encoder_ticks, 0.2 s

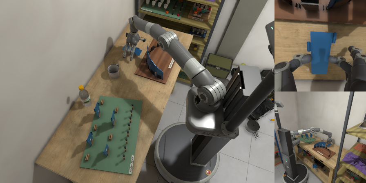R joints 45 73 -6 40 -11 76 -149, 598 -554 51, 8 1 -100, 24 97 3, 48, tips 0 -37 158, 30 97 175, 0 34 161, -30 97 175. Torso joints 859. Base. Camera 361 697 1338, 9 -55 -83, -99 -15 0
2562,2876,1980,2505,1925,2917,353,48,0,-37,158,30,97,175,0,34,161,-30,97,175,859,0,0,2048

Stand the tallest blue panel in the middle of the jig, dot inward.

2559,2866,1971,2512,1932,2917,399,33,0,-30,156,30,95,177,0,23,158,-30,95,176,859,0,0,2048
